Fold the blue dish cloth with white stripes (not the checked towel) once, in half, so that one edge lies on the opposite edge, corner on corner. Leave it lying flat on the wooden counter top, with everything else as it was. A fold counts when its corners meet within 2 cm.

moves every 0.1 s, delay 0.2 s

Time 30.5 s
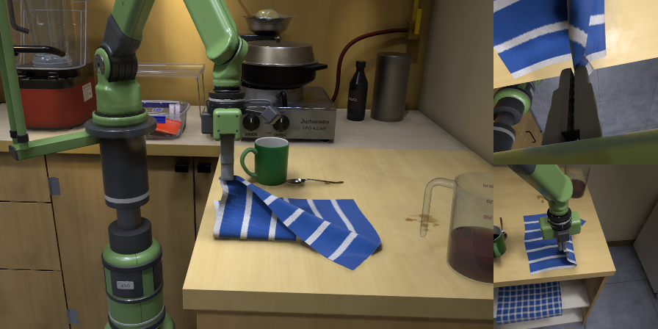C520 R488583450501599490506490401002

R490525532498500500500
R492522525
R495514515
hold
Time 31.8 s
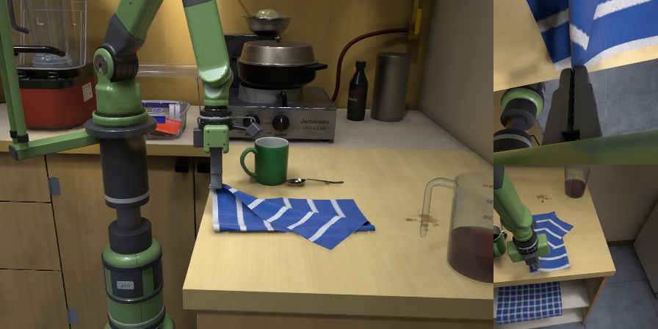C520 R482598470501599487507486401002

R500510501499499500510
R500504499
R501497497500500500516
R501493495
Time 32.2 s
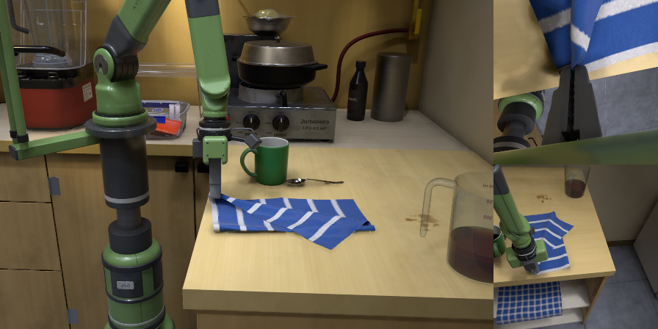C520 R481604471501599486508486401004

R501491496
hold
hold
hold
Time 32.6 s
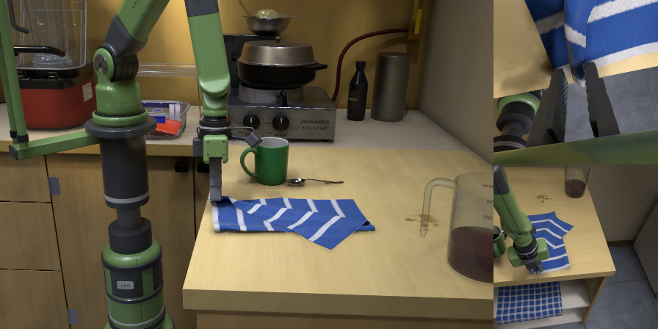C520 R481602470501599486508486401020

R504488497500501500500
R511477494500502499503
R524472486501507499500
R534476478502513498506
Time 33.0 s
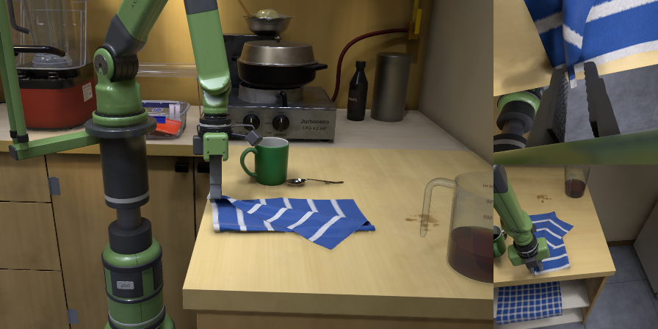C520 R482600470500599486507486401020

R541482473503517498500
R541489472503519497500
R539494472503520497500
R537497472502520497504
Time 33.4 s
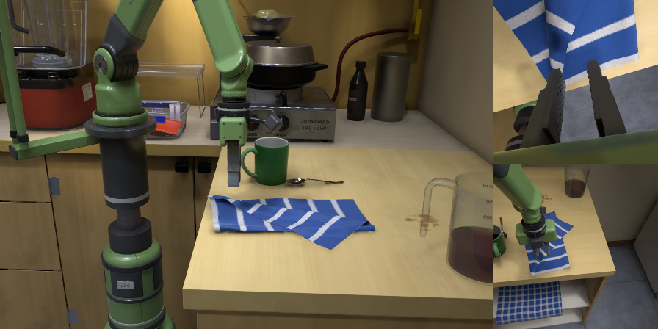C520 R493590462501599488493488401026

R536500473502520497500
R536502474502519497500
R537504473502520497500
R538506472502520497500
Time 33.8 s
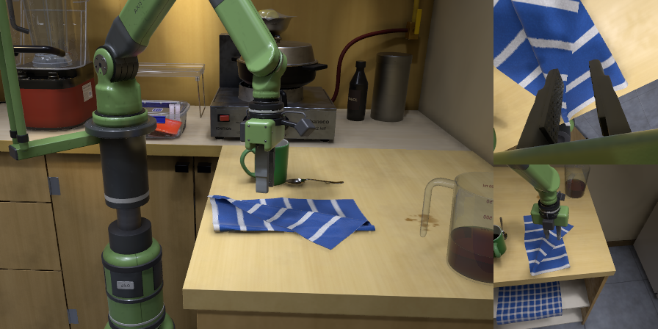C520 R508589452501600491467492406030

R539509471502519497500
R539511471502518497500
R536512474502515497500
R530512478501512497500
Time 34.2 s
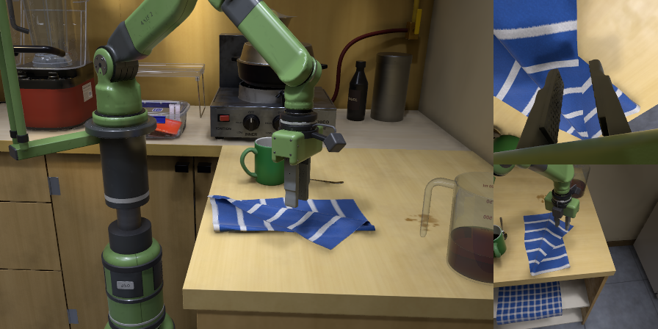C520 R522591441503600494443497418030

R518508486
hold
hold
hold
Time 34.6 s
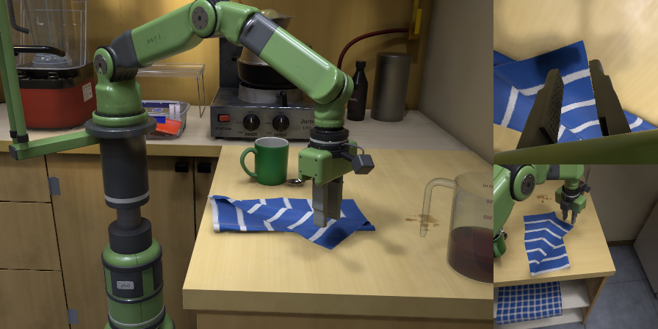C520 R533596433505600496430500428030

hold
hold
R500510498500498500500
R500519497500495500500
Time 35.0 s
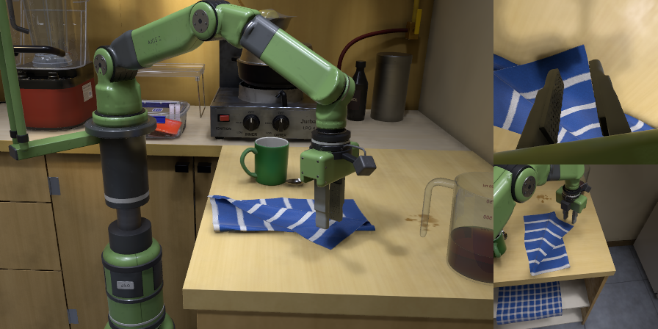C520 R533596432505600495430500428030

R500524497500495500500
R500520498500496500500
R500516498
R500512499500499500494
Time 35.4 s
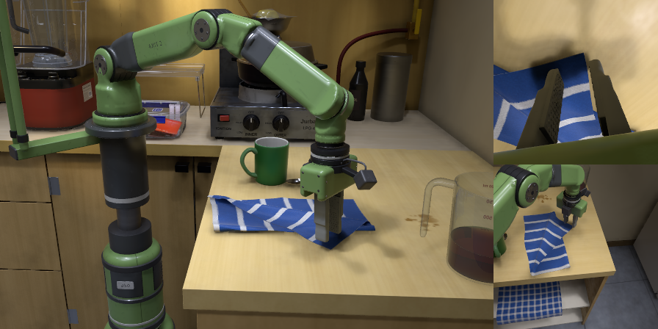C520 R533602432505600496434500425030

R501507501
R502504503500500500488
R502504504
R502503503500500500493
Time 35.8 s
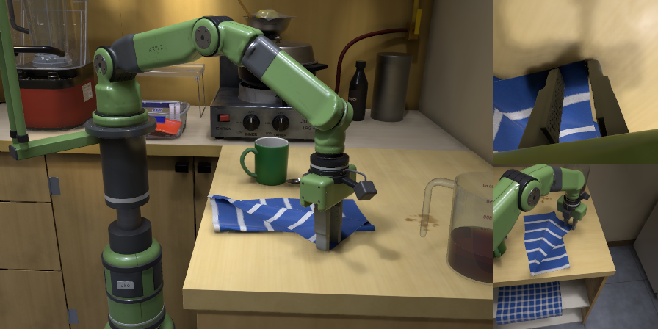C520 R534606431505600496435500424023

R503503504
R503502503500500500497
R503503504
R502503503500500500495
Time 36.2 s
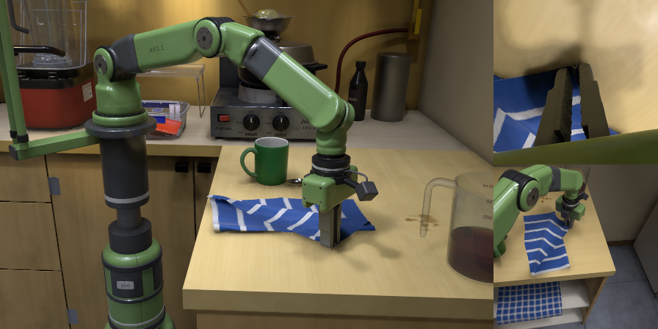C520 R535606433505600496435500424008

R502503503
R502503503
R502503503
hold
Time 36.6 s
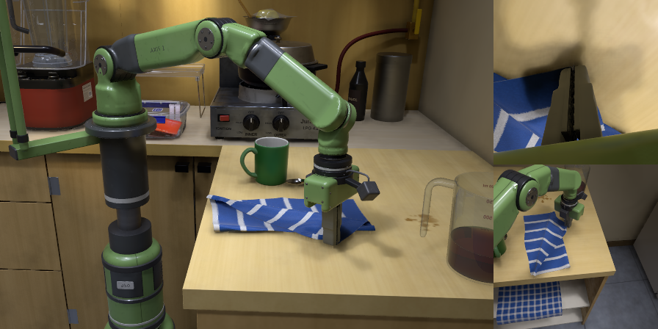C520 R535607433506600496435500424002

hold
hold
R500492504
R501480508500498501500
R504468514499492501500
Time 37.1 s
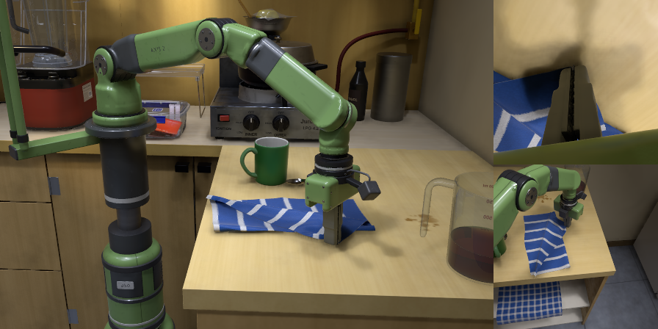C520 R536607434505600496435500424002

R506465520499486502500
R507468525499481502500
R509473529499479502500
R509480531499479503500
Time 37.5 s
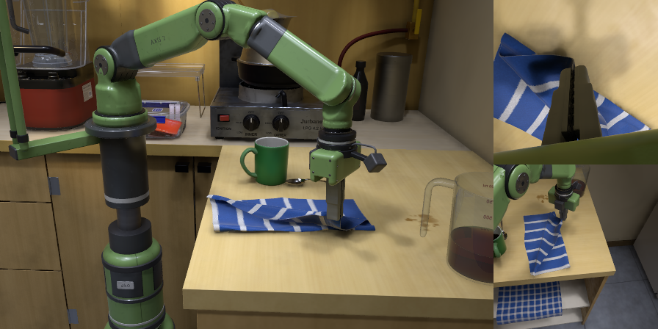C520 R537596440504600495445498417002

R510487532499479503500
R511494532499480503500
R512500533499479502500
R512508535499479502500
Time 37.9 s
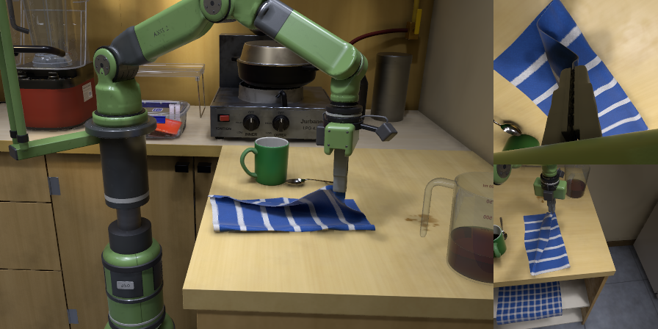C520 R541588452502600495470496405002

R512514534499480502500
R512519532499482502500
R510520527499485502500
R506514516500491501500
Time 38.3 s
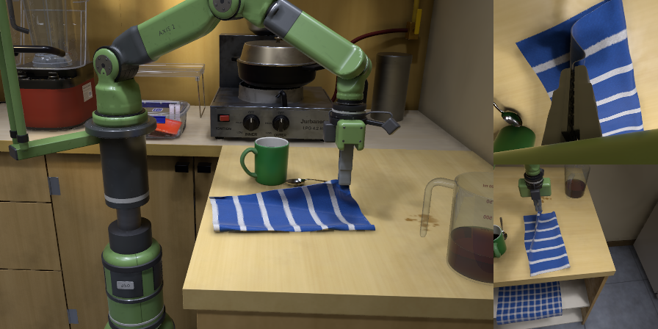C520 R546592465501600494497494400002

hold
R501501501
hold
hold
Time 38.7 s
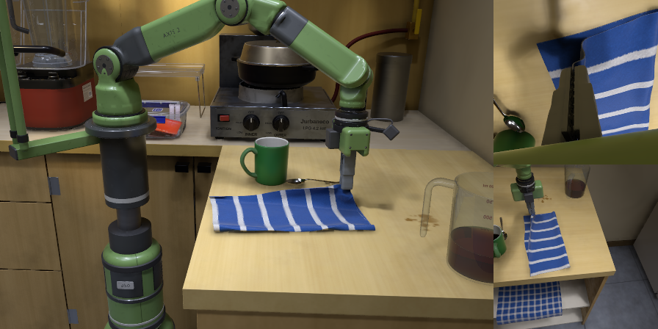C520 R548596470500600493508493401002

R503506505
R506512510500501500500
R507517511
R505516508499501500500
R503515505500501500500
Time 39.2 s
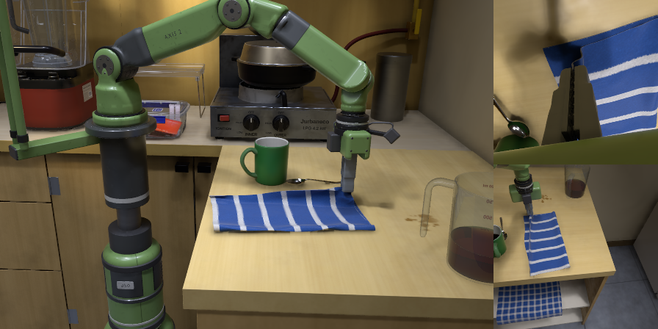C520 R550599473500600493507493400002

R502511503500501500511
R501507501
hold
hold
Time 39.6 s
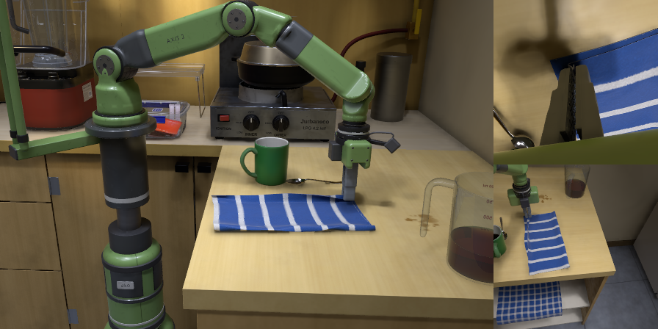C520 R551604474500600493505493400007

R500500501
R501501506504500500500
R502501513507500500500
R503502517506500500500
R502501519
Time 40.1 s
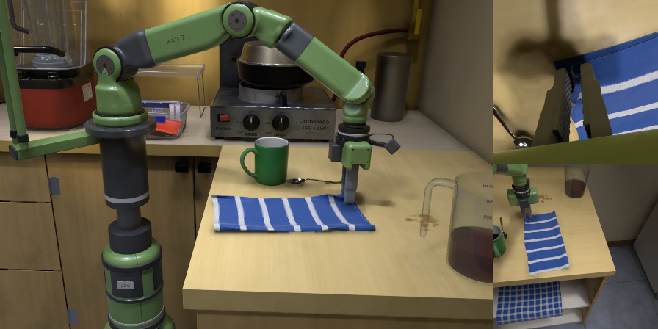C520 R551605476500600496505496400013

R501503514
R501503507
R501503502
hold
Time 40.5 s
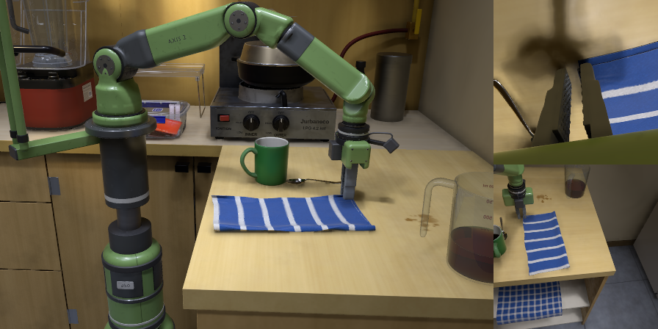C520 R552606482500600500505500400013

hold
R495487499
R489474497
R476465492
R464467488501500500503
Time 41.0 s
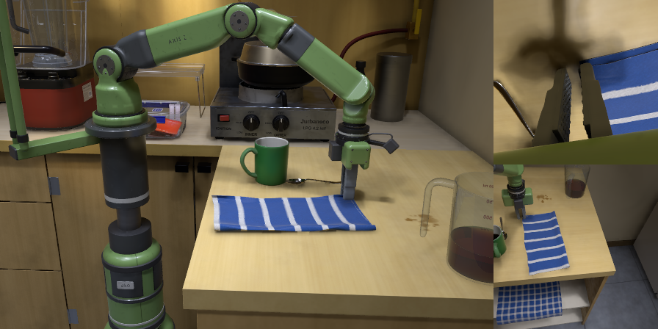C520 R551605482500600500506500400013

R453474485
R447481484500500501496
R444489484
R444494484500500501491
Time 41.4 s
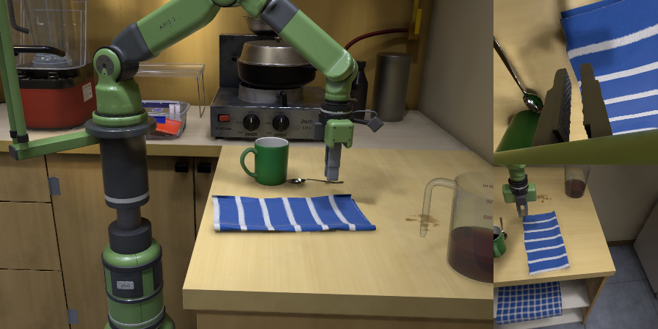C520 R539593478501600500506500400013

R443500485
R443503485500500500493
R443507486
R444510487
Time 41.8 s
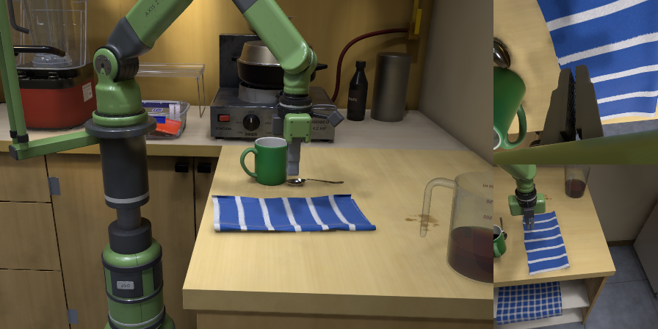C520 R518590472500600500506500400004

R446514489
R450517491
R457518494
R466518497
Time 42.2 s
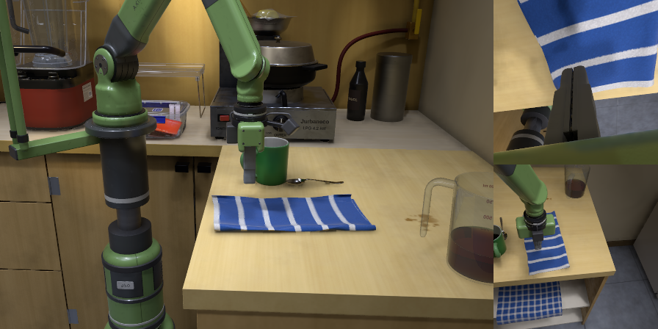C520 R496593467501600500506500400000

R480512499
hold
hold
hold
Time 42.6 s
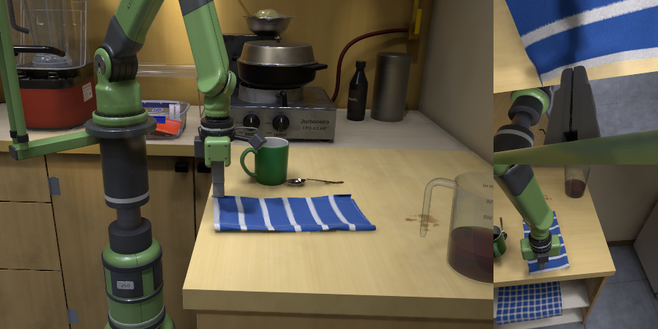C520 R482600466501600500506500400000

hold
hold
R500487499500500500512
R499473499500500500531
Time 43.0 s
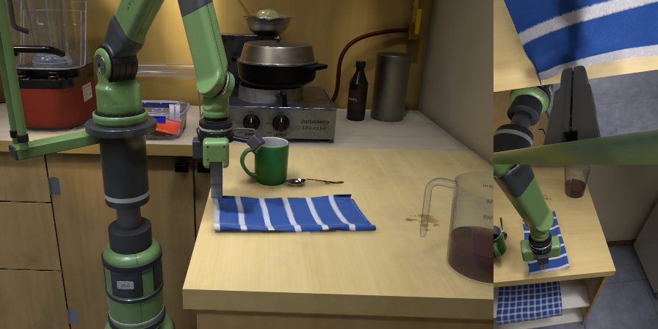C520 R482600466500600500506500400000

R499463497
R497462497500500501540
R497463496500499501532
R495463496500499500536
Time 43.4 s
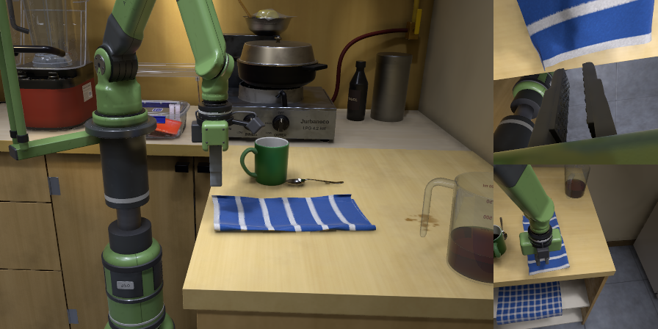C520 R482590465500600500506500400024

R495463495
R494463494500500500526
R494464493
R493464492500500501530
